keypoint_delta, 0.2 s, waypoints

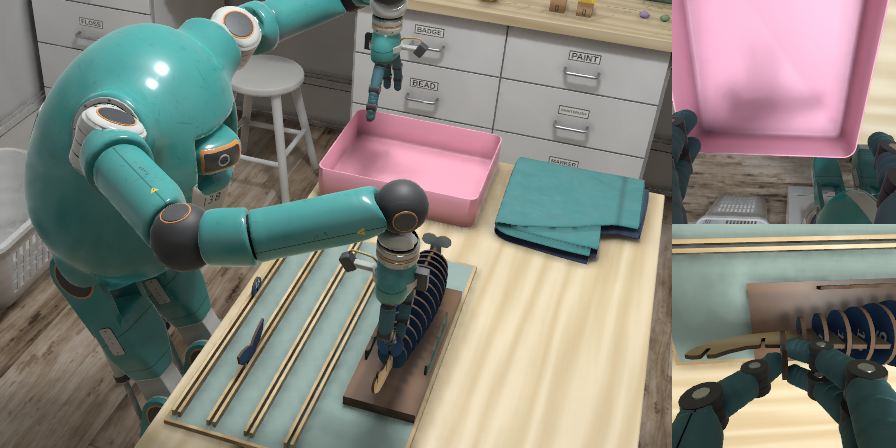R 117 922 1063, 1 100 6, 31 -6 95, 0, tips 0 -7 145, 12 8 146, -12 7 146. L 128 873 1728, 1 100 0, -34 0 -94, 126, tips 0 75 145, 12 -74 147, -12 -74 147. Base. Camera 1062, 2 57 82, 100 -4 0

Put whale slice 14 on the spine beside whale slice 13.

R500515500500499501500499501t500521488i500485493m500482491 L500500500 B500500500
